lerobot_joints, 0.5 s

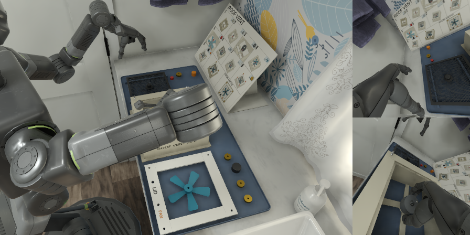R joints 116 27 -140 111 62 -16 53, 444 -66 45, 0 0 -100, 62 78 0, 56, tips 15 11 124, 24 82 125, 7 83 125, -10 40 66, -22 39 59. L joints 41 29 -11 111 30 -106 20, 504 271 148, 0 0 -100, -100 0 0, 96, tips 15 12 123, 24 -105 124, 6 -106 125, -10 -40 66, -22 -39 60. Torso joints 347. Base. Camera 38 -630 822, 42 53 -74, 80 -61 2
{"right_j1.pos": 115.8, "right_j2.pos": 27.3, "right_j3.pos": -140.3, "right_j4.pos": 110.7, "right_j5.pos": 61.7, "right_j6.pos": -15.9, "right_j7.pos": 52.8, "right_grip.pos": 59, "right_thumb_x.pos": 15.0, "right_thumb_y.pos": 11.3, "right_thumb_z.pos": 124.2, "right_index_x.pos": 23.8, "right_index_y.pos": 82.4, "right_index_z.pos": 125.2, "right_middle_x.pos": 6.5, "right_middle_y.pos": 82.7, "right_middle_z.pos": 125.4, "right_ring_x.pos": -9.8, "right_ring_y.pos": 40.3, "right_ring_z.pos": 66.2, "right_little_x.pos": -21.7, "right_little_y.pos": 39.2, "right_little_z.pos": 59.5, "left_j1.pos": 41.1, "left_j2.pos": 29.0, "left_j3.pos": -11.2, "left_j4.pos": 111.0, "left_j5.pos": 30.5, "left_j6.pos": -106.4, "left_j7.pos": 20.2, "left_grip.pos": 100, "left_thumb_x.pos": 15.1, "left_thumb_y.pos": 12.3, "left_thumb_z.pos": 123.0, "left_index_x.pos": 24.1, "left_index_y.pos": -105.4, "left_index_z.pos": 124.4, "left_middle_x.pos": 5.9, "left_middle_y.pos": -106.2, "left_middle_z.pos": 125.3, "left_ring_x.pos": -9.6, "left_ring_y.pos": -40.3, "left_ring_z.pos": 66.4, "left_little_x.pos": -21.6, "left_little_y.pos": -38.9, "left_little_z.pos": 60.0, "t1.pos": 346.6, "forward.pos": 0.0, "left.pos": 0.0, "turn_left.pos": 0.0}

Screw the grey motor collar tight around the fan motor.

{"right_j1.pos": 116.2, "right_j2.pos": 26.3, "right_j3.pos": -142.2, "right_j4.pos": 106.9, "right_j5.pos": 97.4, "right_j6.pos": -10.1, "right_j7.pos": 10.2, "right_grip.pos": 59, "right_thumb_x.pos": 15.0, "right_thumb_y.pos": 11.1, "right_thumb_z.pos": 124.2, "right_index_x.pos": 23.8, "right_index_y.pos": 82.8, "right_index_z.pos": 125.2, "right_middle_x.pos": 6.5, "right_middle_y.pos": 82.7, "right_middle_z.pos": 125.4, "right_ring_x.pos": -9.8, "right_ring_y.pos": 40.3, "right_ring_z.pos": 66.3, "right_little_x.pos": -21.3, "right_little_y.pos": 39.0, "right_little_z.pos": 58.9, "left_j1.pos": 41.0, "left_j2.pos": 29.0, "left_j3.pos": -11.2, "left_j4.pos": 110.9, "left_j5.pos": 30.4, "left_j6.pos": -106.3, "left_j7.pos": 20.2, "left_grip.pos": 100, "left_thumb_x.pos": 15.0, "left_thumb_y.pos": 12.0, "left_thumb_z.pos": 123.1, "left_index_x.pos": 24.1, "left_index_y.pos": -105.4, "left_index_z.pos": 124.3, "left_middle_x.pos": 5.9, "left_middle_y.pos": -106.2, "left_middle_z.pos": 125.3, "left_ring_x.pos": -9.7, "left_ring_y.pos": -40.3, "left_ring_z.pos": 67.0, "left_little_x.pos": -21.2, "left_little_y.pos": -39.0, "left_little_z.pos": 60.3, "t1.pos": 347.2, "forward.pos": 0.0, "left.pos": 0.1, "turn_left.pos": 0.0}
